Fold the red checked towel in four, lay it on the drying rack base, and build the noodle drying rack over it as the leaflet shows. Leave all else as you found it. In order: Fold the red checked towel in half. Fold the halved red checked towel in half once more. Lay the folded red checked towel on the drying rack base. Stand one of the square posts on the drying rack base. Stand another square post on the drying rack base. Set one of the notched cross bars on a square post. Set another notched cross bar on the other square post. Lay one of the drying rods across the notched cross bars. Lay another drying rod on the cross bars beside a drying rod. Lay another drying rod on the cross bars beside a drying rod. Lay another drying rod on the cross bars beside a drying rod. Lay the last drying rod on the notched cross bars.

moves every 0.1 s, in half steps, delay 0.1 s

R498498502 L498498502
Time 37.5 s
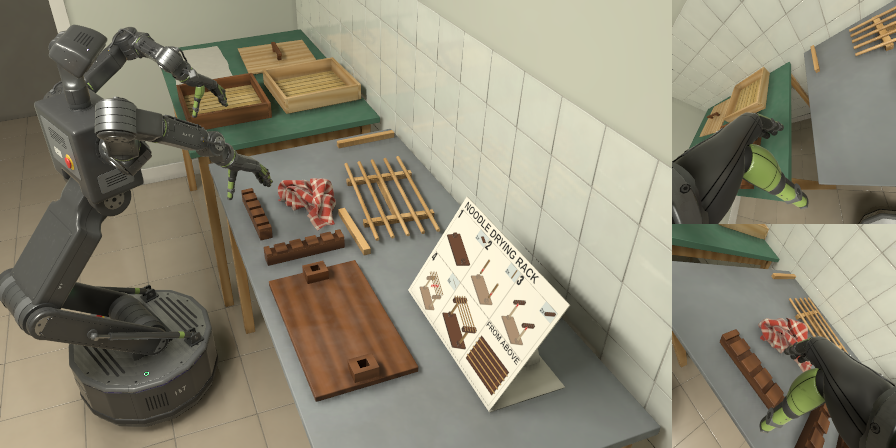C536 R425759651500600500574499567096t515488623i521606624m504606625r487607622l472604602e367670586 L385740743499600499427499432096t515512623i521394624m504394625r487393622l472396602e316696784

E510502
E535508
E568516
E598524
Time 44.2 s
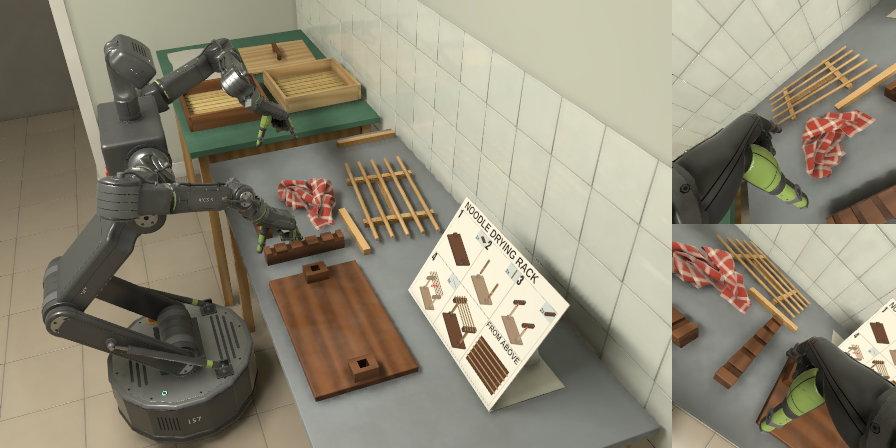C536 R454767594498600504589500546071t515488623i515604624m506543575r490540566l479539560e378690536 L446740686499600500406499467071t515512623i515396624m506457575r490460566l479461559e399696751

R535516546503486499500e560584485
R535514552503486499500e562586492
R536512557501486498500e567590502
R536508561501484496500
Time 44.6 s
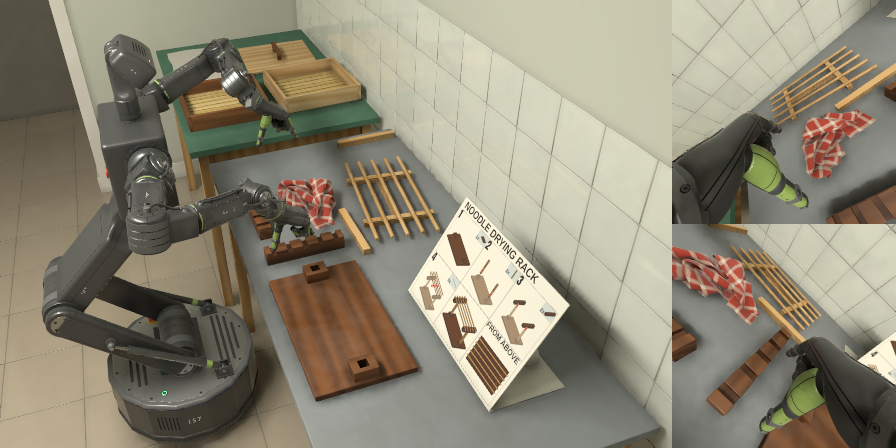C536 R461770602498600505584499554071t515488623i515604624m506543575r490540566l479539560e390709532 L446740686499600500406499467071t515512623i515396624m506457575r490460566l479461559e399696751

R534504567501484496500
R531502570499486496500
R528498571499488496500e570570541
R525494570499488496500
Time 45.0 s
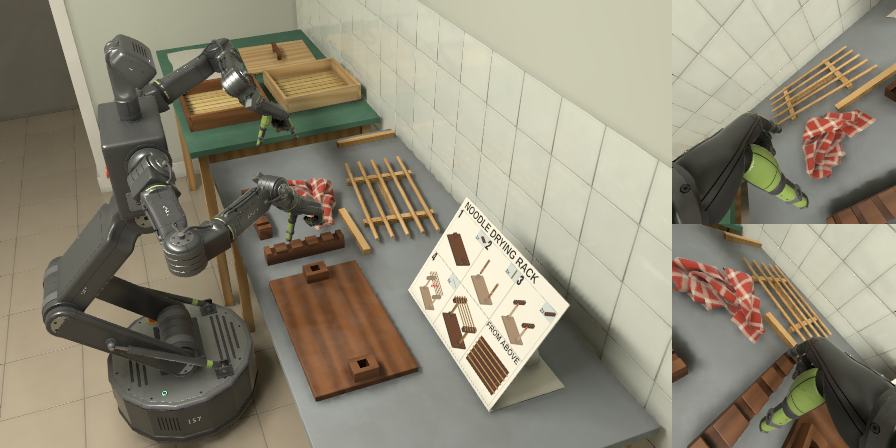C536 R470772618500600505577497564071t515488623i515604624m506543575r490540566l479539560e406728537 L447740686499600500406499467071t515512623i515396624m506457575r490460566l479461559e399697751

R520490570499488496500
R516490569499488497500
R514488564499490497500
R510486558499492497500e544536551
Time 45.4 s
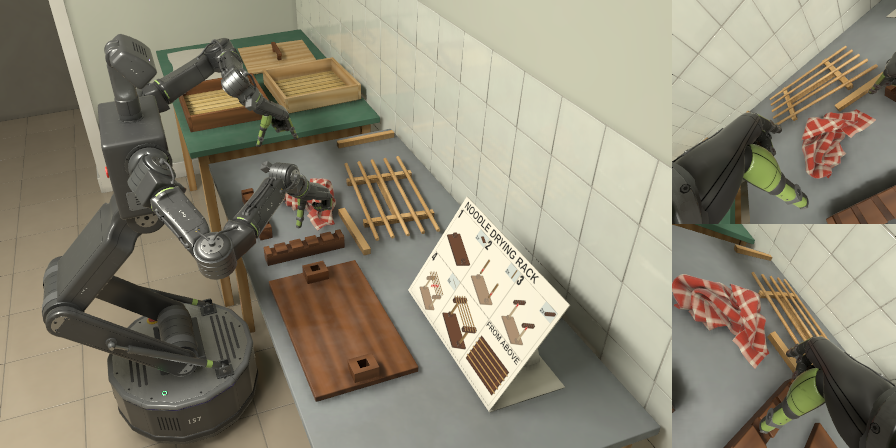C536 R475771633501600505571496571071t515488623i515604624m506543575r490540566l479539560e420740547 L447740686499600500406499467071t515512623i515396624m506457575r490460566l479461559e399696751

R505484553499492497500e538532549
R502486545499492497500e530524542
R502488537499494497500e524516534
R501490528e518510527
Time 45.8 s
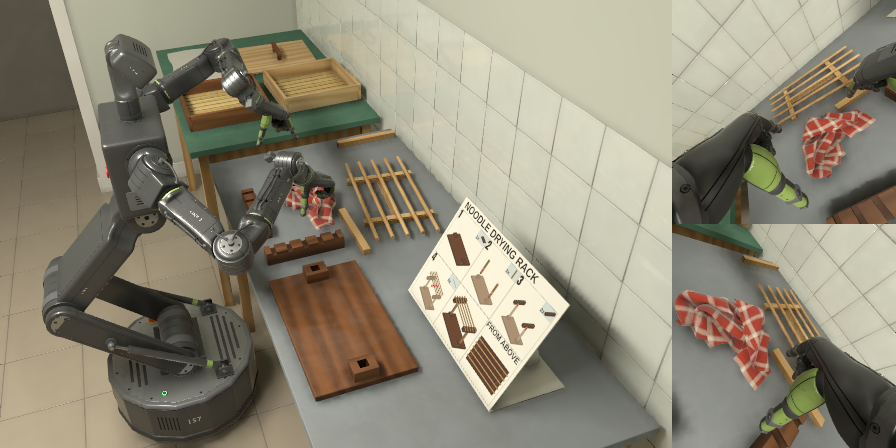C536 R477768643502600504566496575071t515488623i515604624m506543575r490540566l479539560e428746558 L447740686499600500406499467071t515512623i515396624m506457575r490460566l479461559e399696751

R498492518499498497500e511508518
R497494509
hold
hold
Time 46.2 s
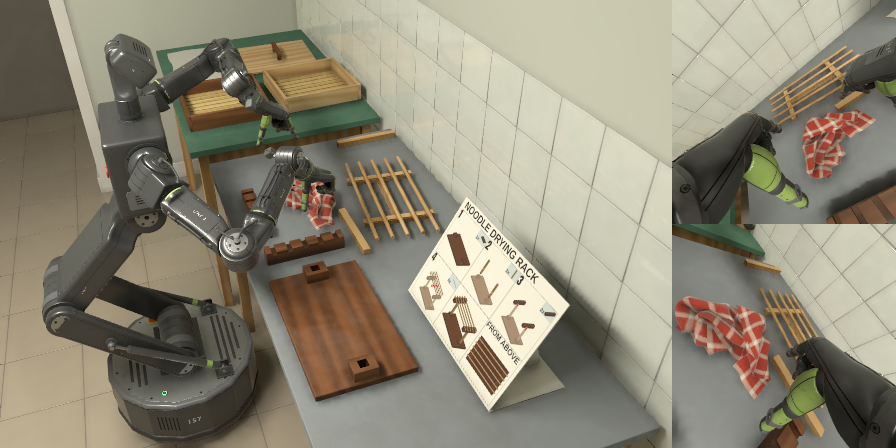C536 R477767646503600503565496576071t515488623i515604624m506543575r490540566l479539560e431748562 L447740686499600500406499467071t515512623i515396624m506457575r490460566l479461559e400696751

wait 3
R497496501
hold
R495496502
hold
R497496501
Rt500504501i500496501 Lt500496501i500504501
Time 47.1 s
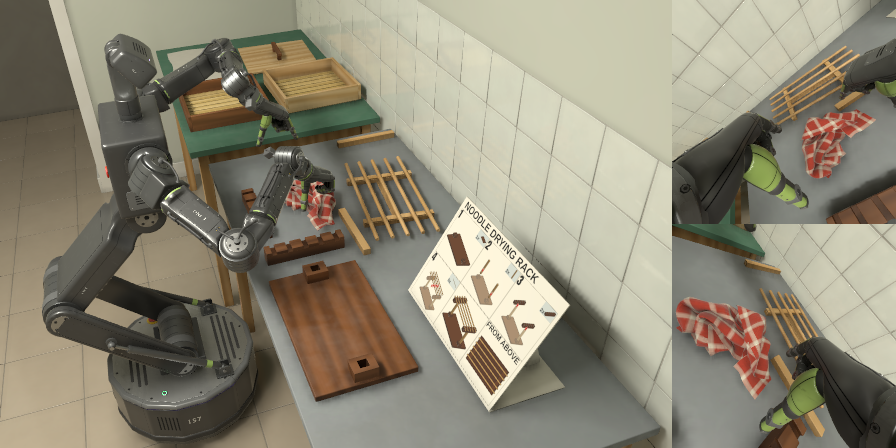C536 R476767647503600503565496576071t515488623i515604624m506543575r490540566l479539560e431748562 L447740686499600500406499467071t515512623i515396624m506457575r490460566l479461559e400696751

R497506501t500512501i500488501 L505504504500502500500t500488501i500512501
R497520501t500513501i500488500 L513514506501504498500t500487501i500511500
R497536501t500511498i500492498 L525528513501508498500t500489498i500508498
R499548502499500502500t500510493i500490487 L538538517499512497500t500490493i500509488
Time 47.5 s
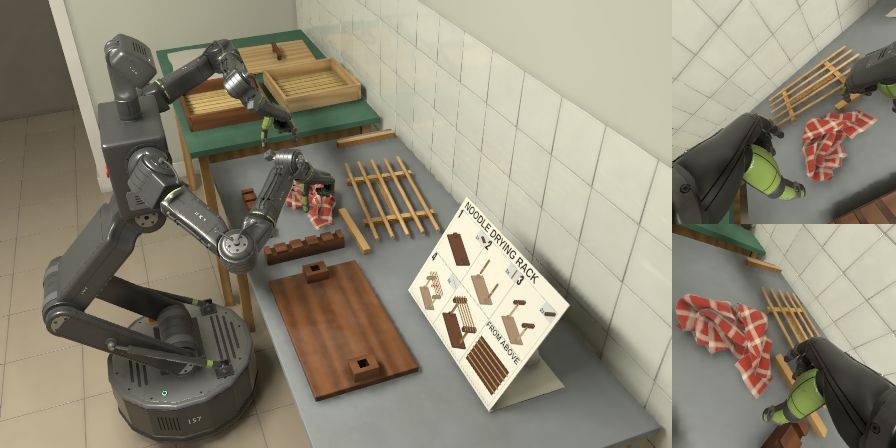C536 R477769647503600503565495576054t515499624i515592626m506543575r490540566l479539560e430748562 L448742687499600500405499469054t515501624i515408626m506457575r490460566l479461559e400697751

R499558502t500512485i500488483 L552550520499516496500t500488485i500512482
R497560501t501510485i501490486 L562562523501518496500t501490485i501510485
R498550499t501511490i501491494 L563566526501520496500t501489490i501509494
R498534499t500503498i500500501 L559566525500518494500t500497498i500500501
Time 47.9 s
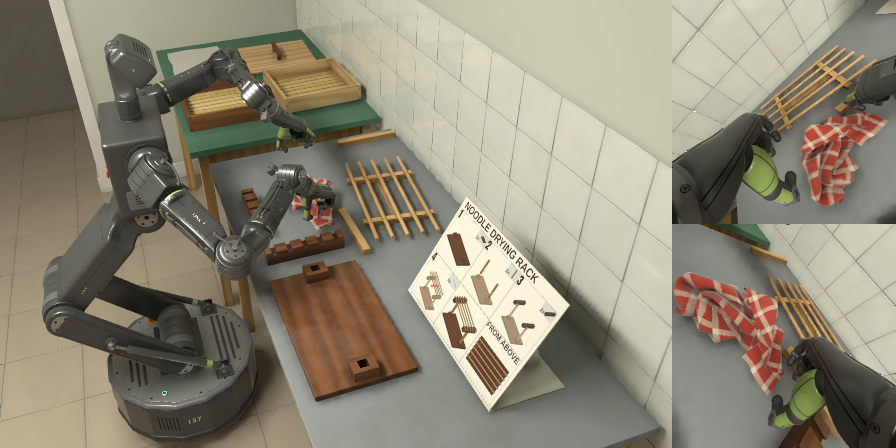C536 R477783647502600503565497576030t516515609i516576608m506543575r490540566l479539560e428753561 L461755692501600501402501481030t516485609i516424608m506457575r490460566l479461559e400706755

R497518501t500510497i501493497m500500498r500500498l500500498 L548564521500516494500t500490497i501507497m500500497r500500498l500500499e502540507
R496508501t500504499i500497499m500500499r500500499l500499500 L537562517499512496500t500496499i500504499m500500499r500500499l500500501e500534506
Rm500500501r500500501 L522556510r500500501l500500501
R497498501t500499500i500499500m500500501r500500501l500500501 L509544505499502497500t500501500i500500501m500500501r500500501
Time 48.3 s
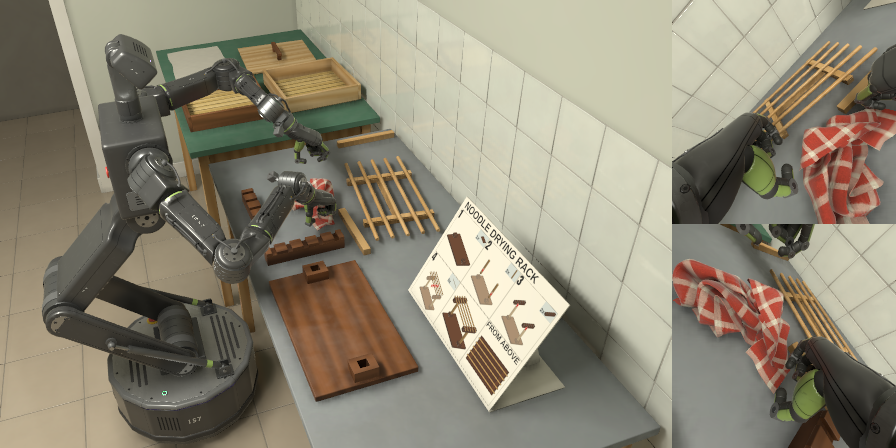C536 R477787646502600503565496576019t516523606i517570607m506543573r490540565l479539559e426755560 L471769696504600500400504492019t516477606i517430607m506457573r490460565l478461559e401715757

Rt500505498i501491497m500500498r500500498l500501498 L502530501t500494498i501508497m500500499r500500498l501500498
Rt501501500i500500501m500501500r499500500l500501500 L499518502t500499500i500499500m500500501r500500499l501500500
Ri500503501m500500501r500500501 L497508501500500500500i500498501r500500501
Rt500498501r500500501l500500501 Lr500500501l500500501
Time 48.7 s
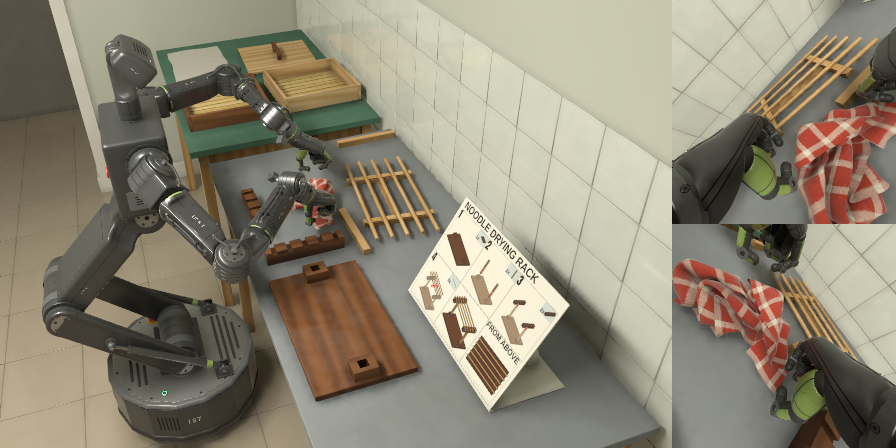C536 R477787647502600503565496576016t517525606i517568607m506544573r490540565l479540559e426755560 L472775696504600500400504492015t516475606i517432607m506457574r490460565l479461559e401720757

hold
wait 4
L495496502
hold
L497496501
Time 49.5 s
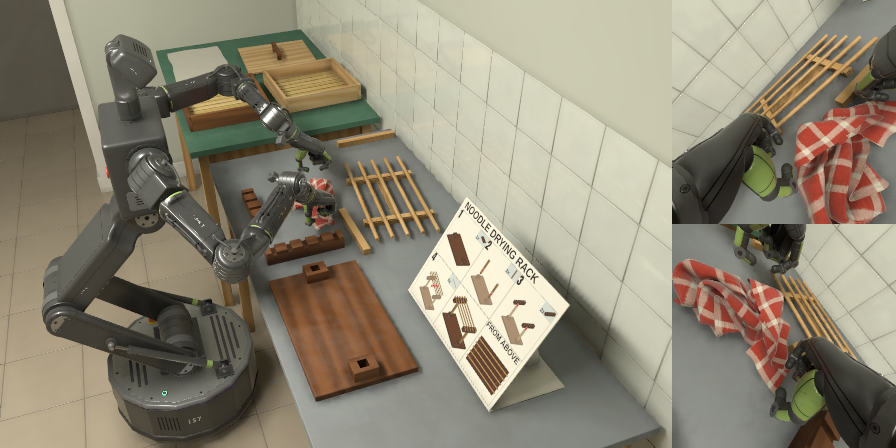C536 R477787647502600503565496576019t517524607i517571608m506543574r490540566l478540560e426755560 L472775696504600500400504492018t516476607i517430608m506457574r490460566l479461560e401720757

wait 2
L497504501t500504500i499496500
L498512499501500503500
L498522499501500504500
L501528498500500506500
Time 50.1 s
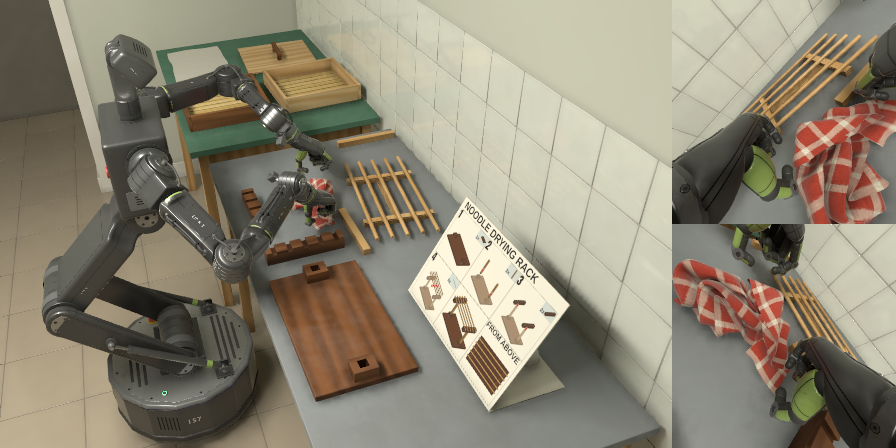C536 R477787647502600503565496576019t517524607i517571608m506543574r490540566l478540560e426755560 L472777696503600500400503492022t516479607i516427608m506457574r490460566l479461560e401721756

L500530500t500501500
L498526499499500502500
L497520501
L497512501
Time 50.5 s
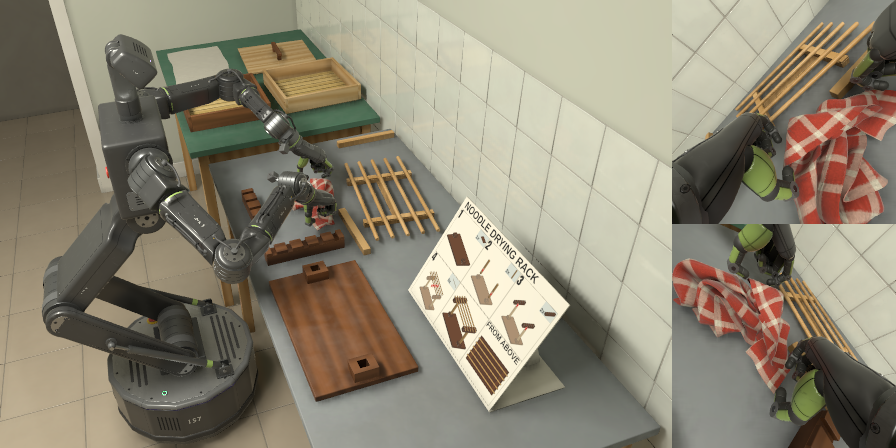C536 R477787647502600503565496576019t517524607i517571608m506543574r490540566l478540560e426755560 L472782695500600501400500492024t516480607i516426608m506457574r490460566l479461560e402724755

hold
L498500499
Lt501496500i501505500
hold
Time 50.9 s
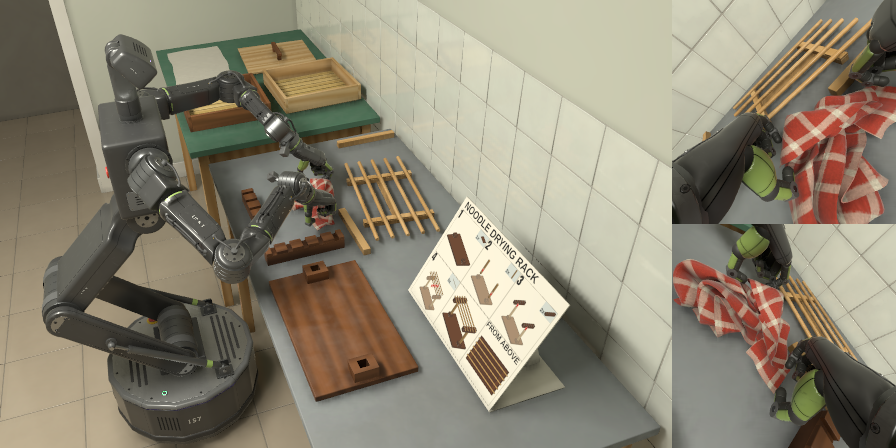C536 R477787647502600503565496576019t517524607i517571608m506543574r490540566l478540560e426755560 L472785695500600500400500492024t516481607i516426608m506457574r490460566l479461560e402725755

Lt500496500i500505500
Lt500497500i500505500
Lt500497500i501505500
Li500505500
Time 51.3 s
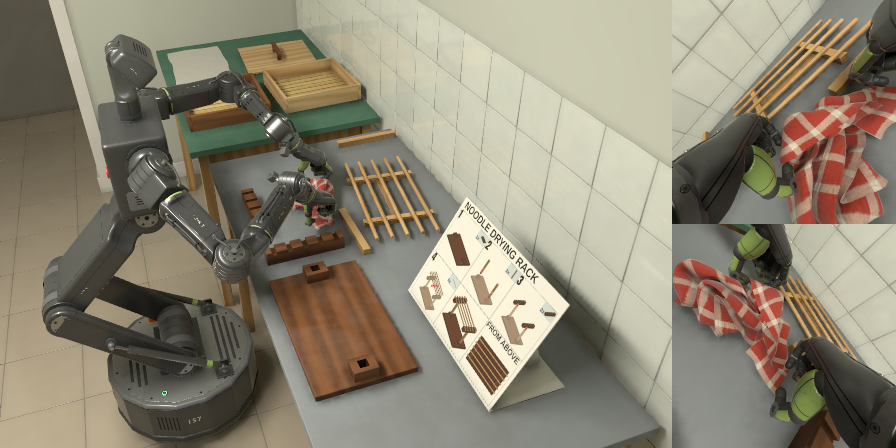C536 R477787647502600503565496576019t517524607i517571608m506543574r490540566l478540560e426755560 L472785695500600500400500492017t517477607i517432608m506457574r490460566l479461560e402725755

Lt500497500i500505500
Lt500497500i500505500
Lt501496500i501505500
Lt501496500i501505500
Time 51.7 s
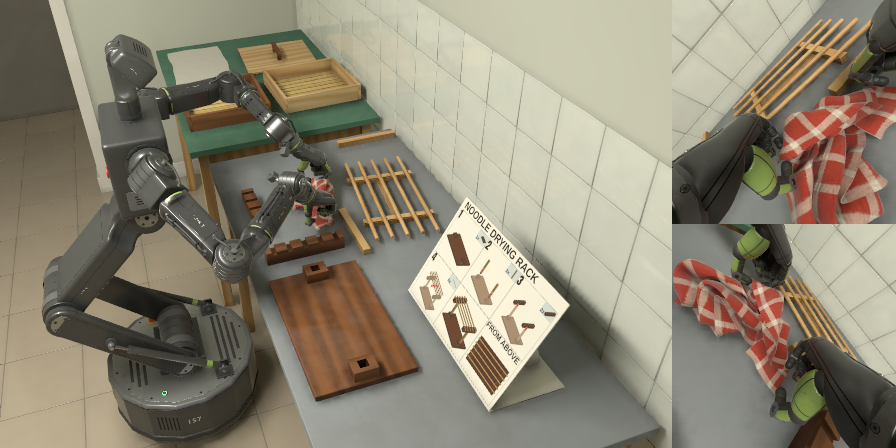C536 R477787647502600503565496576019t517524607i517571608m506543574r490540566l478540560e426755560 L472785695500600500400500492010t517472607i518438608m506457574r490460566l479461560e402725755

Lt500496500i500505500
Lt500496500i501505500
Lt500496499i501506499
Lt500496499i501506499
